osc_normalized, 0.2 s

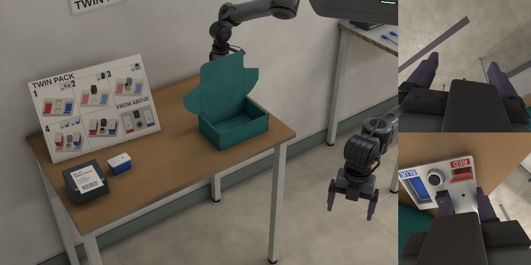R -264 -533 81, 1 1 -100, -99 -13 -1, 42. L 385 73 162, 0 0 -100, 0 -100 0, 94. Base. Camera 1417 94 1203, -72 -32 -62, -37 93 -5

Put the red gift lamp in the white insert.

[0.001, 0.004, -0.117, 0.000, 0.000, 0.000, 0.33, 0.000, 0.000, 0.000, 0.000, 0.000, 0.000, -1.00, 0.000, 0.000, 0.000]
